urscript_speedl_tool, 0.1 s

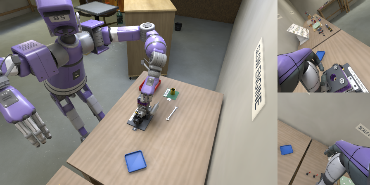R -311 410 299, 0 100 0, 79 0 -61, 96, tips 15 -12 123, 21 106 124, 4 106 125, -13 107 122. L 36 634 631, 1 100 1, 41 -2 91, 4, tips 17 -33 107, 18 -61 107, 6 -43 74, -10 -40 66. Base. Camera 796, 0 68 74, 100 1 0

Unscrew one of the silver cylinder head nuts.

speedl(in_tool([0.000, 0.000, 0.000, 0.00, 0.00, 0.00]), a=5) # right
rq_move(0) # right
set_thumb([0.000, 0.000, 0.000]) # right
set_index([0.000, 0.000, 0.000]) # right
set_middle([0.000, 0.000, 0.000]) # right
set_ring([0.000, 0.000, 0.000]) # right
speedl(in_tool([0.006, -0.005, -0.002, 0.03, 0.05, 2.06]), a=5) # left
rq_move(245) # left
set_thumb([0.000, 0.000, 0.000]) # left
set_index([0.000, 0.000, 0.000]) # left
set_middle([0.000, 0.000, 0.000]) # left
set_ring([0.000, 0.000, 0.000]) # left
set_base([0.000, 0.000, 0.00])
